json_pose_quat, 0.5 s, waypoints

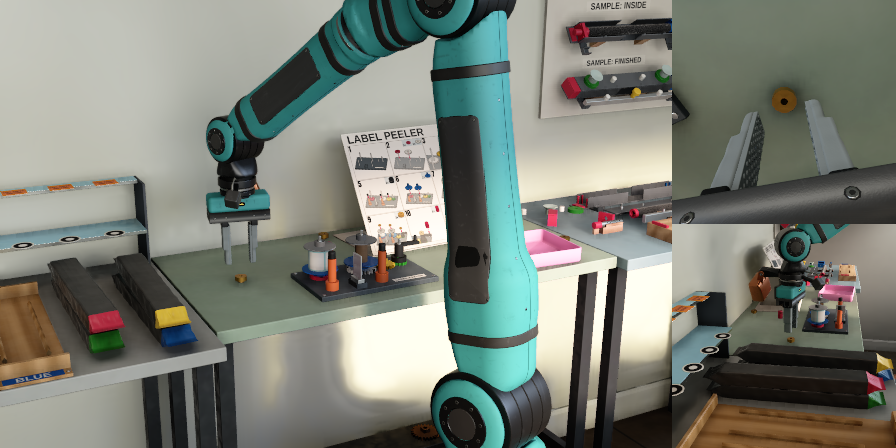R 508 338 51, 0 0 -100, -8 100 0, 34. Camera -1042 405 568, 95 -15 -28, -16 -99 -1
{"arm": {"position": [0.508, 0.338, 0.051], "rotation": [0.000, 0.041, -0.999, 0.001], "gripper": 0.034}}

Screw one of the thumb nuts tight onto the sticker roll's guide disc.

{"arm": {"position": [0.507, 0.339, 0.016]}}
